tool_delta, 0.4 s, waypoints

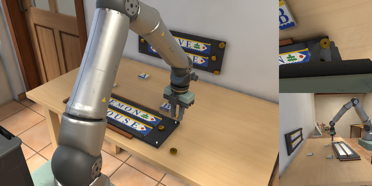R 149 603 788, 0 100 0, 74 0 -67, 23. Base. Camera 1512, 0 53 85, 100 0 0

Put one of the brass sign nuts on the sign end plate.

R516501490504512440477 B500500500
